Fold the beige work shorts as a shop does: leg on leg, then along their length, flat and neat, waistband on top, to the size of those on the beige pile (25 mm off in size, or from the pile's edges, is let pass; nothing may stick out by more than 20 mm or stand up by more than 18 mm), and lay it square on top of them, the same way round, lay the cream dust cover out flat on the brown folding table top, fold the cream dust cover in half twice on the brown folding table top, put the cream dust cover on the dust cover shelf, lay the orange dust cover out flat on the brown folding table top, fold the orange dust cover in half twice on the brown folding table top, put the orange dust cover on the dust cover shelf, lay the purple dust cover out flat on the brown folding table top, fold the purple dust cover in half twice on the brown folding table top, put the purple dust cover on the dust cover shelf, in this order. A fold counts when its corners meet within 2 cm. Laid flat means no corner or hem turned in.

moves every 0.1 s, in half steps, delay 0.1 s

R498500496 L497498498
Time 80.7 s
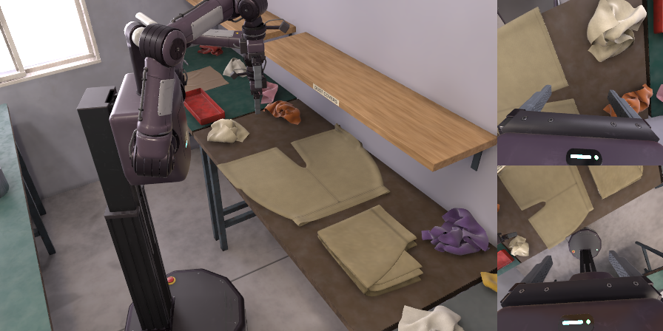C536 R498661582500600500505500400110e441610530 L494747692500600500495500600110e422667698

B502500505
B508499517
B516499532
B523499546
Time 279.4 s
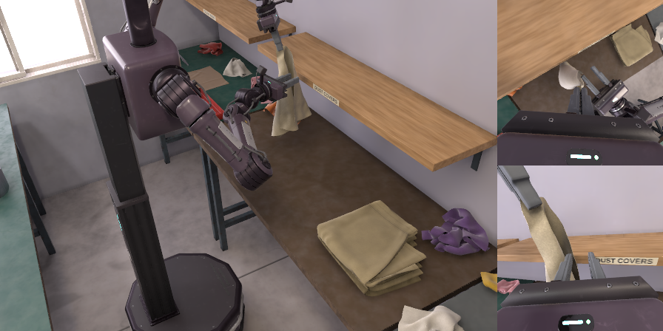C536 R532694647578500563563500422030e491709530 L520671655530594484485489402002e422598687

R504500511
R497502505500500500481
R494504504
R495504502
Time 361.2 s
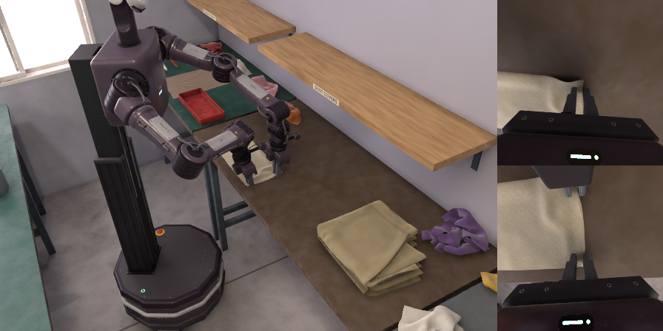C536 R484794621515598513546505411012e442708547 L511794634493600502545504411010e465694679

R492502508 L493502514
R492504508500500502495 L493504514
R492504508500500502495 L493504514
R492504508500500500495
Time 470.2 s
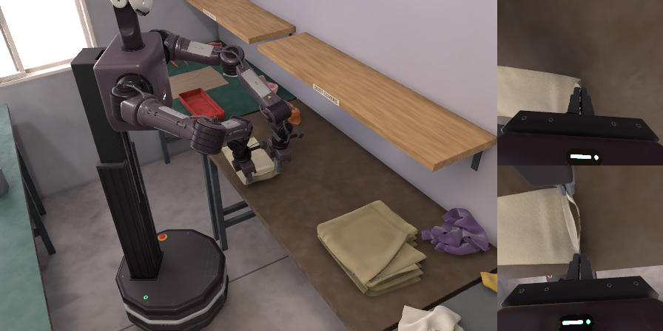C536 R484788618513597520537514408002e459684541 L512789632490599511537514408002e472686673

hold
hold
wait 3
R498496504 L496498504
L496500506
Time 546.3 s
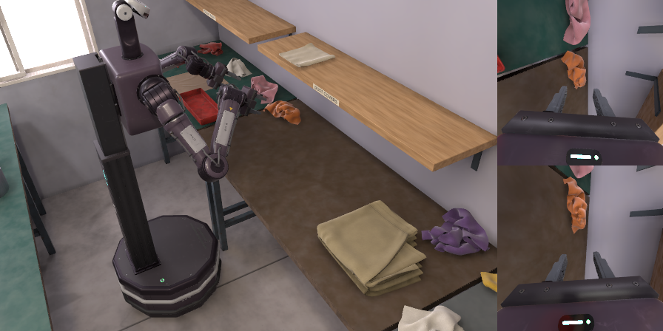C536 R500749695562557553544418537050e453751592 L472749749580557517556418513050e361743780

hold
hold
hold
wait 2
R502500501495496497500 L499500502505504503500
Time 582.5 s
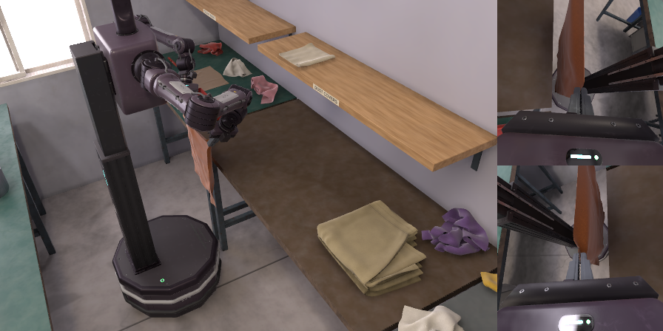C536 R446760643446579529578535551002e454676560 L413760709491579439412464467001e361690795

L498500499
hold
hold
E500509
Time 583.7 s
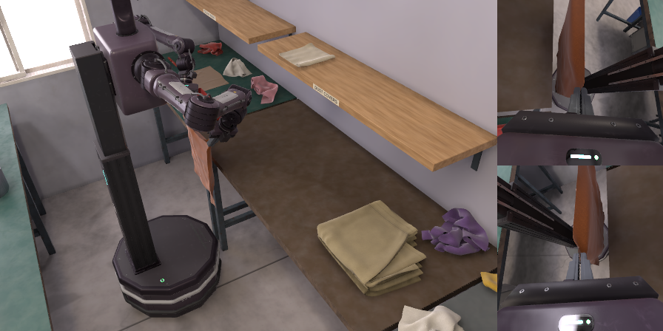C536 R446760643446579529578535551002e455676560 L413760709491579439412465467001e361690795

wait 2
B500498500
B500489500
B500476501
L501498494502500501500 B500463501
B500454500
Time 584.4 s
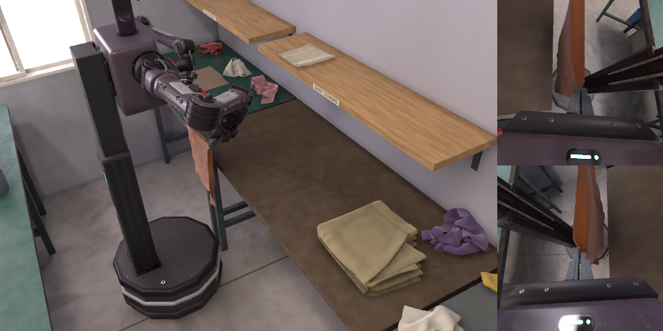C536 R449759638446579528578535551002e459676552 L415760704491578438413465467001e365690786

B500449500
B501448501
B501453501
B500461501
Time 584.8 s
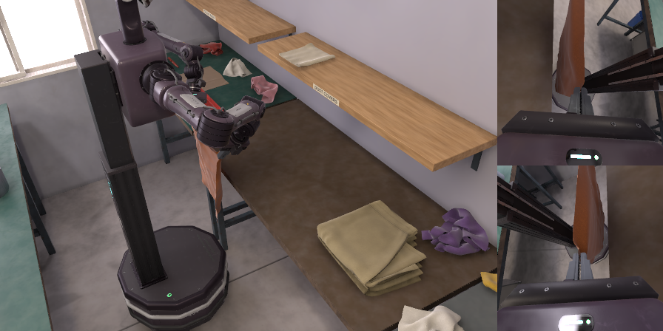C536 R460760616445579529578535551002e470676532 L427759682491579439413465467001e375690767

B500472501
B500486500
hold
hold
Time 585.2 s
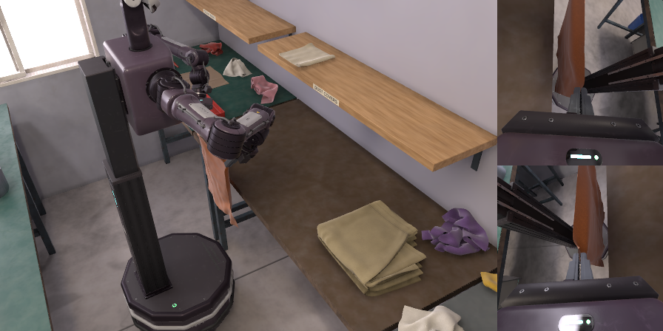C536 R465760607445579529578535551002e474676526 L431759673491579439413464467001e378690760

hold
hold
hold
hold
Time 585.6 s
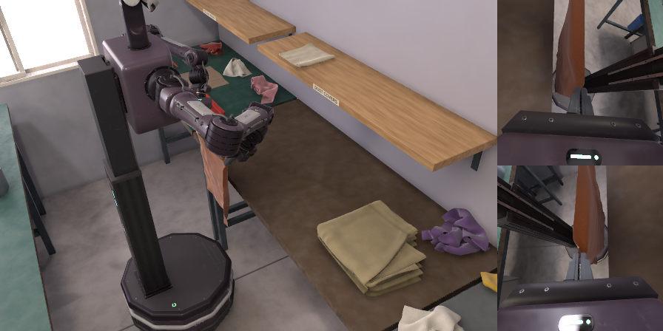C536 R464759609446579528578535551002e473676526 L431760675491579439413464467001e379690760

hold
hold
hold
hold
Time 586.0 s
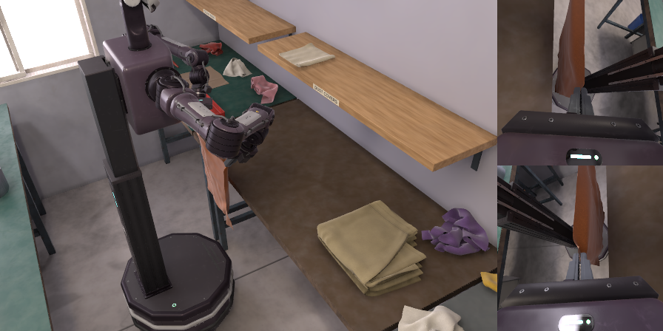C536 R464760608446579529578536551002e473676526 L431760674491579439413464467001e379690760

hold
hold
hold
hold
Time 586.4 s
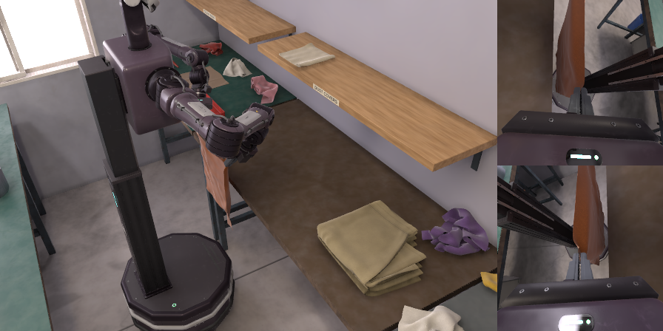C536 R464760608445579529578536551002e473676526 L431760674491579439413464467001e379690760

hold
hold
hold
hold
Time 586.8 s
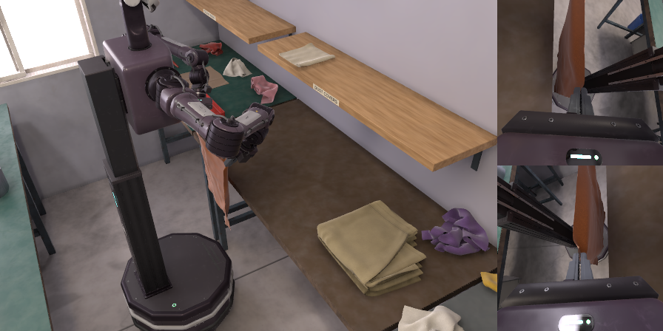C536 R464760608446579529578535551002e473676526 L431760674491579439413464467001e379690760

hold
hold
hold
R498508504501500498500 L498508504501500498500
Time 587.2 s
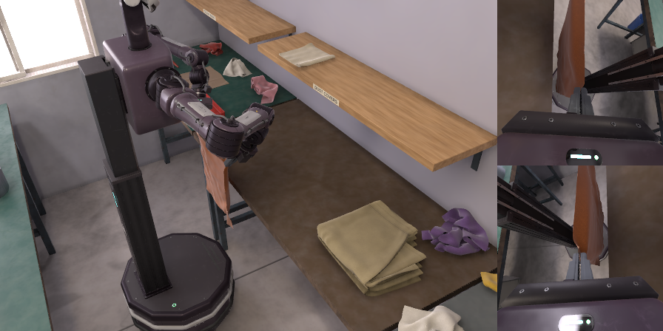C536 R464760608446579529578535551002e473676526 L431760674491579439413464467001e379690760

R499518511500500496500 L500520509502500496500
R502528517501502494500 L503530515505500496500
R505536521501502494500 L507538522505498496500
R512538520500502491500 L512540520505498494500
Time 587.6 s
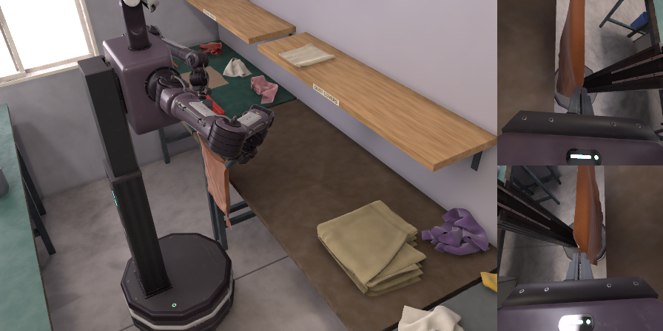C536 R465765611448580529580533551002e476678528 L432765677493580441412468466001e378691760

R520538517501504489500 L519538519505496494500
R527532516502508492500 L527532518505494494500
R532528517501510494500 L532528517507492495500
R536524518499510493500 L534524517506490497500
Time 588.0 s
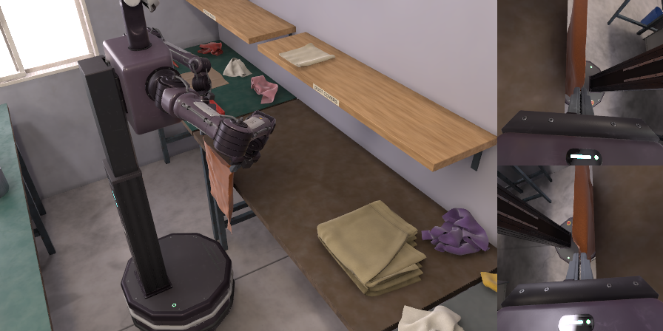C536 R470773615454583532583528548002e479681531 L437773681499583444412473461001e379694759

R537522519499512493500 L537520519504488497500
R539518520501512494500 L539518520504486497500
R539516520500512496500 L538516522504486497500
R539514520499512497500 L539514520503488499500
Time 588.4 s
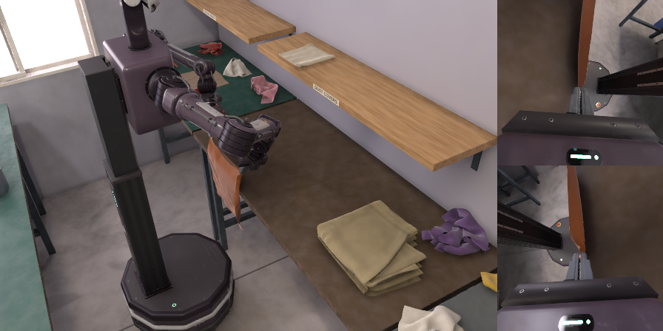C536 R479778620461585535588524540002e482683534 L446778685506585447416476452001e382696758

R539512520500512500500 L539512520501488498500
R541510521500512500500 L539510520500488500500
R541510521500512500500 L538510522500488500500
R541508521500514500500e519504524 L540508523500488500500
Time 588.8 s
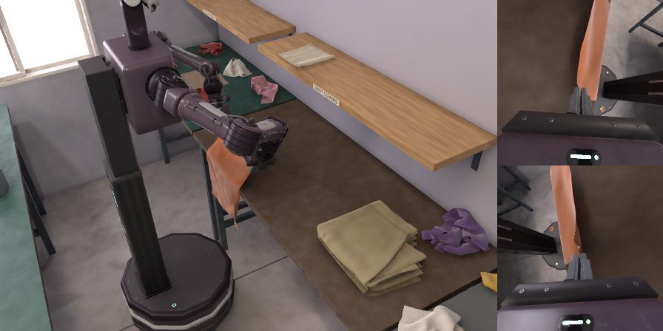C536 R487780624464585538591524533002e485684537 L454780689510585448420476446001e384697758

R540506523498514499500 L541506521499486502500
R540504523498512499500 L543506522499486502500
R541506521499512502500 L541506521500486500500
R541506521499514502500 L541506521500488500500
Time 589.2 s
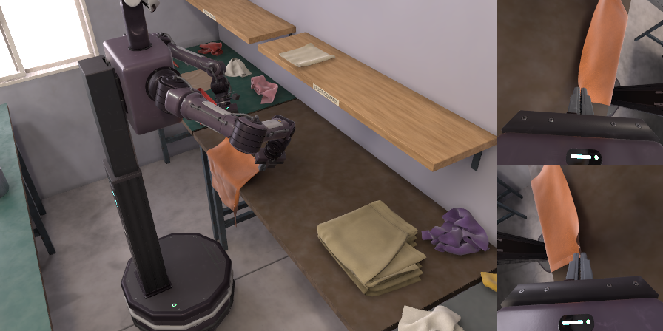C536 R498782629468585541594525523002e490686543 L465783695515585449427475437001e390699756

R541506521500514500500 L543506522499488502500
R541506521500514500500 L541506521499486502500
R541504521499512502500 L541506521500486500500
R541504521499512502500 L540506523500488500500
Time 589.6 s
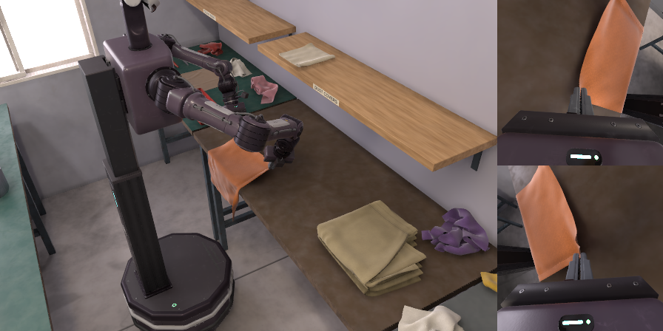C536 R508784634471585544596526512002e492688549 L474784700519585450434473430001e395700755

R543506522501512503500 L541506521497488501500
R541508521501512503500 L540506523497486501500
R541508521501512503500 L540506523497488501500
R541506521501514503500 L541506521497488501500
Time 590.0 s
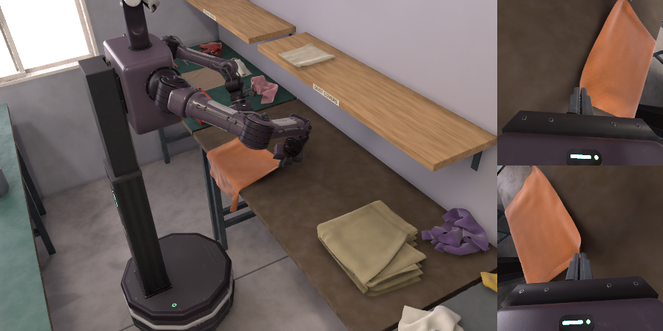C536 R517786639473584547596529504002e495691555 L484786705523584450441471425001e400702753

R541506521501514503500e515506537 L541506521497488501500
R539506520503512504500 L539506520496488500500
R539504520503510504495 L538504522496488500500
R528504515501508503500 L527504516497490501500
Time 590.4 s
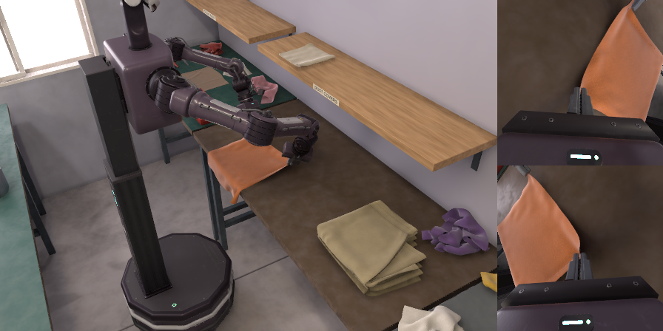C536 R527788644475583550595532495002e498693562 L493788710526582450448468421001e406703750

R516502508502506501500 L516502508497494501500
R505500503 L505500503
hold
hold
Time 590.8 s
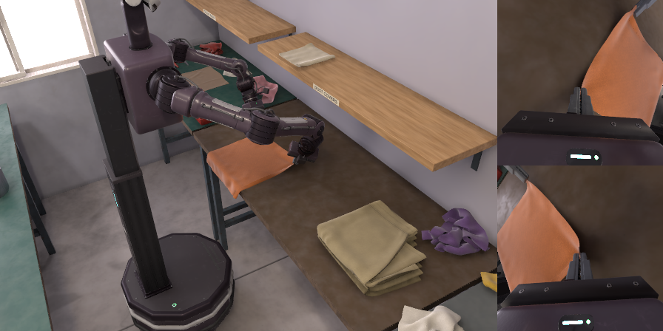C536 R531788646476582552594533492002e498693564 L497788711528582449451467419001e408703749

hold
hold
hold
hold
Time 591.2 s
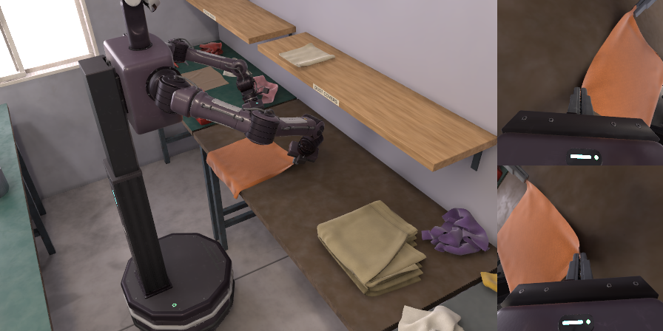C536 R531788646476582552594533492002e498693564 L497788711528582449451467419001e408703749

hold
hold
hold
hold
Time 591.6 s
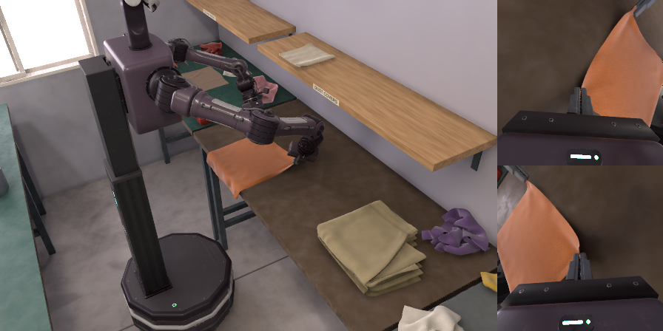C536 R531788646476582552594533492002e498693564 L497788711528582449451467419001e408703749

hold
hold
hold
hold
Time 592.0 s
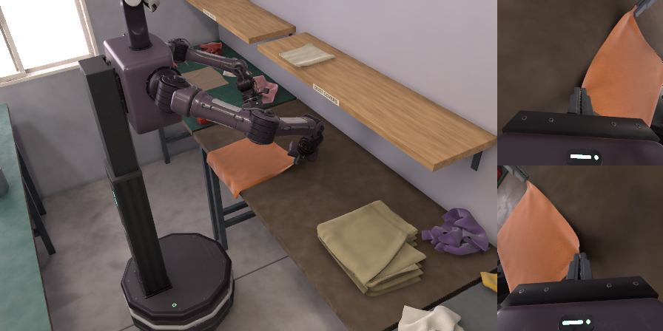C536 R531788646476582552594533492002e498693564 L497788711528582449451467419001e408703749

hold
R502498501 L502500501
R506498501499502502500 L507500504500498500500
R512500499499504502500 L510500507
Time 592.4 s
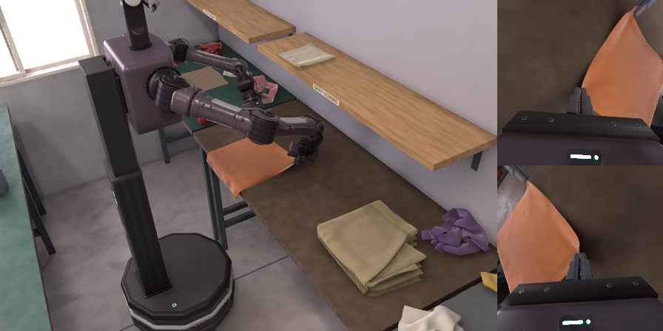C536 R531788646476582552594533492002e498693565 L498789712528582450451467419001e409703748

R513500500 L512500508500496500500
R516500499500504500500 L514500507500496500500
R516498499 L513500509500496500500
R516498499498504499500 L513500509500496500500
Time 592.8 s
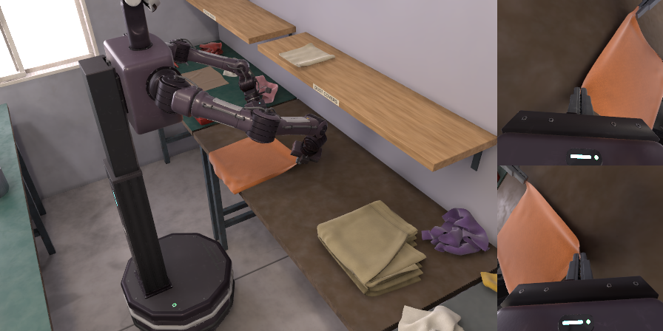C536 R535789646476582553593534489002e499694567 L501789713529582450453466418001e411703747

R516498499498504499500 L513500509500496500500
R517500498500504500500 L513500509500496500500
R517500498500504500500 L512502511500496500500
R513500497 L507502508
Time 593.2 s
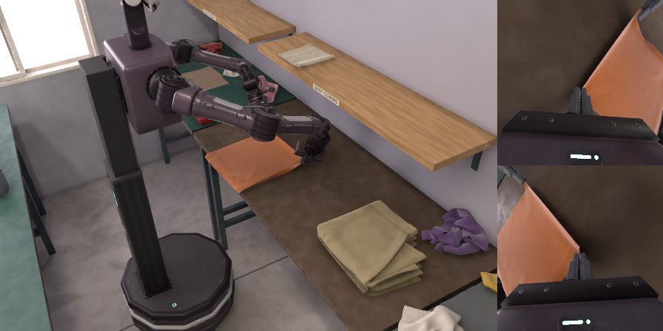C536 R539789646477581553593534487002e500694570 L505789715530581450455466417001e414704745

R507498495499504497500 L503500508502498501500
R503496495
hold
L494500503
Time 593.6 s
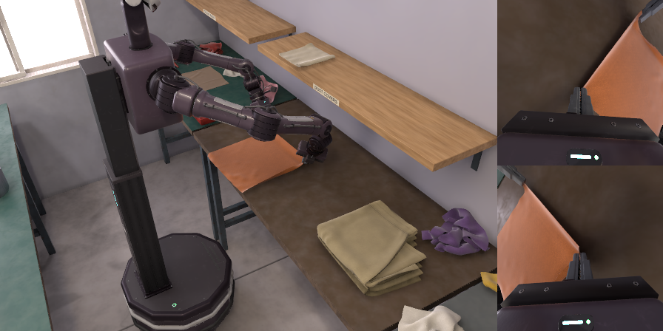C536 R540789647479581554593534486002e499694570 L507789715531581450456466417001e415703744

hold
hold
R502500496 L499502506502498501500
R505502498497502501500 L503502508
R507504499497504501500 L508504511501496503500
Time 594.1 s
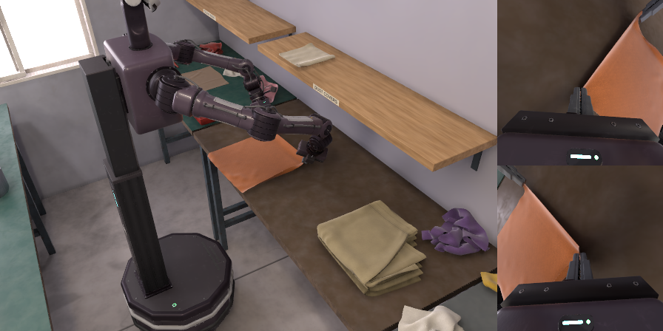C536 R540789647478582554593534486002e500695571 L507790716531581450457466417001e416704744

R507504504 L514504512
R509506505500506500500 L514504512501496503500
R509506505499506502500 L514506512501496503500
R507506504497504501500 L515506510501496503500
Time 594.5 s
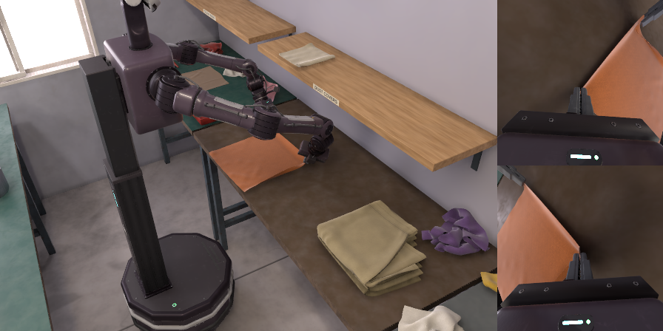C536 R543791648479581554592535482002e500696575 L511791717531581451460464416001e421703740

R507504504497504501500 L514508512502494501500
R506504505 L511510510
R504506505500504500514 L505510507502498501514
R501504503500502500507 L502510505502498501508
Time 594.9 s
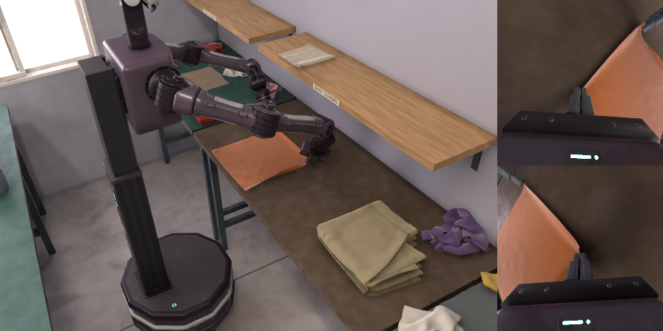C536 R544791649479582554591536480002e500697578 L514791719532581451462463415002e425703737

hold
L498508504
hold
hold
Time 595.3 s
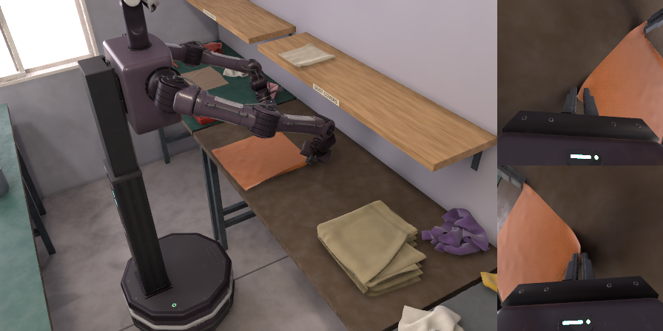C536 R545792649480582554591536480010e500697578 L514792719532581451463463415012e425703737

hold
hold
R498498499500500500507 L496500498500500500507
R501496498 L497498501
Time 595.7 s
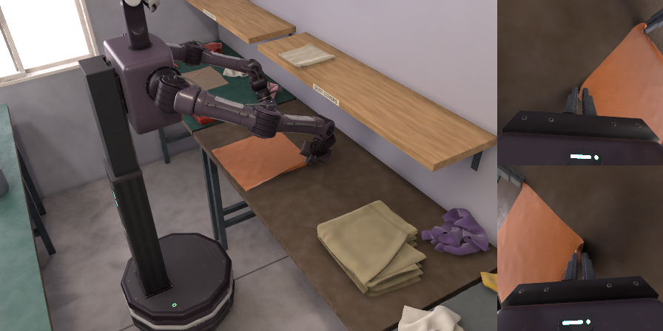C536 R544792650480582554591536480008e500697578 L515792720532581452463464414008e425703737

R503494499500500500515 L499498502500500500515
R503494499 L500496504
R503494499500500500523 L501496507501500498520
R504496500 L501498507
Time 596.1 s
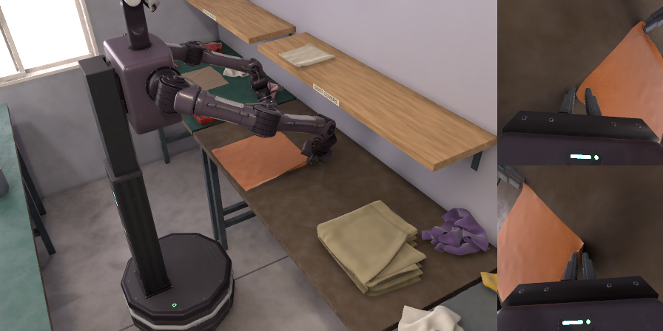C536 R545791649479582554591536480023e500696579 L515791720531581451463463415028e426702736

R504496500498500499508 L502498510501500498508
R504494497 L502496510
R504494497 L500498509
R503494499 L501496507
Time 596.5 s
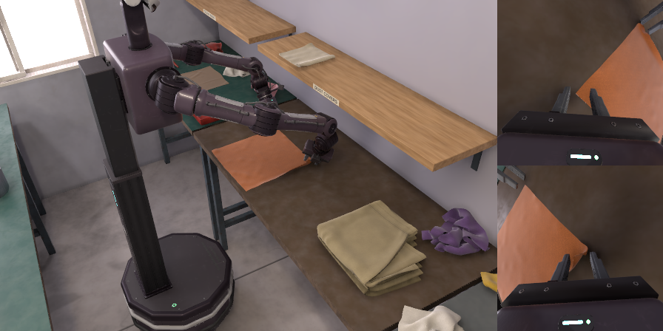C536 R547791649480582554591536480038e501696580 L516791722532581451463464415038e427702736

R503494499503500499500 L500494504
R501492498505496498500 L497490501500504496500
R497488496509492496500 L494488499498510490500
R496484498515486492500 L494486499496514482500
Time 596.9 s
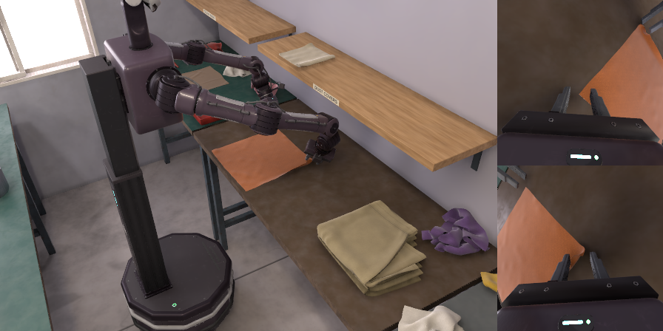C536 R549789649479581555592536483038e501695579 L516790723533581451460465416039e427701736

R495484497519480490500 L493484501496518478500
R496486498518478487500 L494484499499522477500
R497488501518478487500 L496486500502522479500
R496490500516478486500 L496488498502522479500
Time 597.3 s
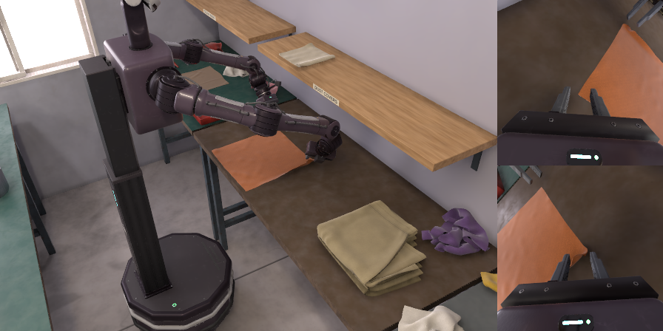C536 R548787649477575562595530499038e501695578 L516787724537575445445470422039e424701739

R496490500515478483500 L494490495505522478500
R496490498514480482500 L494492495505522478500
R496492500514480482500 L492494494507522479500
R496494503513478480500 L496492491507520479500
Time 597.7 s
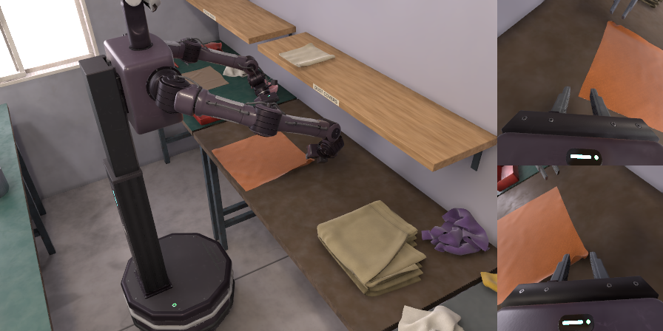C536 R549785649475570567597515520038e501695576 L516785723539570440427485434039e422700741

R497494505513478480500 L497492489508520480500
R497494505510480480500 L494496490511520479500
R497496505508482480500 L496496491511520479500
R496496503507486483500 L496498491509514487500
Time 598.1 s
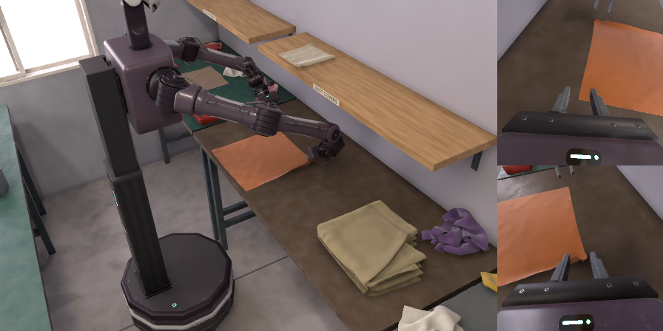C536 R549784650475568569593498536038e501694576 L515785721541568439416502446039e420700743

R497496501503492490500 L497496494506508492500
R497498501503496495500
hold
hold
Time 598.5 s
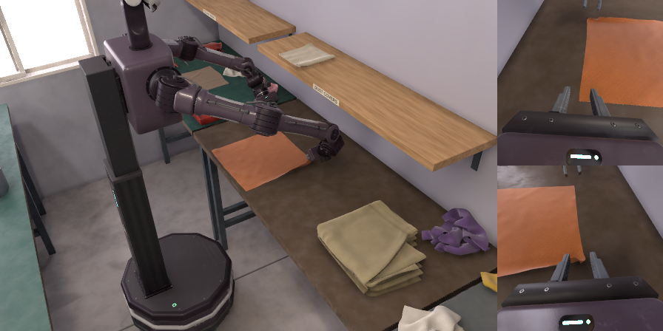C536 R549784650475568569590490541038e501694576 L515784720541568439413509451039e419699744

hold
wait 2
R494496499 L496498495
hold
L496498498
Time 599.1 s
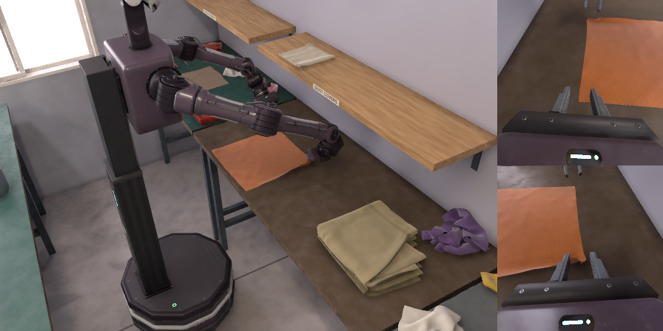C536 R548784650475568569591490541038e501694575 L515784720541568439413509451039e419700744

hold
hold
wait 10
R494498503496498503496
R489498508494498503488
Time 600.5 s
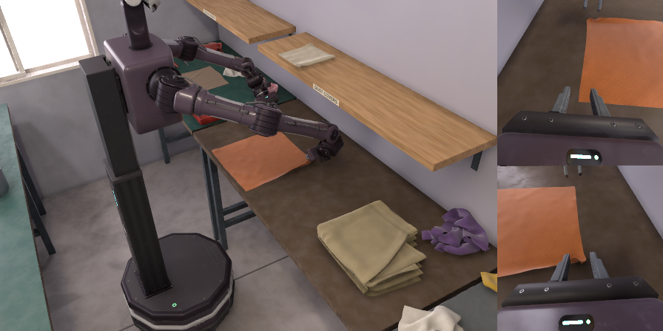C536 R548784650475568569590492542038e501694576 L515784720541568439413509451039e419700744

R485500517491498504500
R482504518488496505477
R481506519489496503500
R484510519491496504485
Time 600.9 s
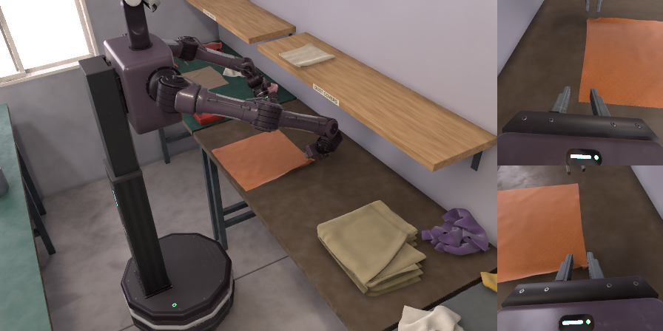C536 R545785654471572563590498544015e502693582 L515784720541568439413509451039e419700744

R485514515
R487516511
R490520506
R494520503
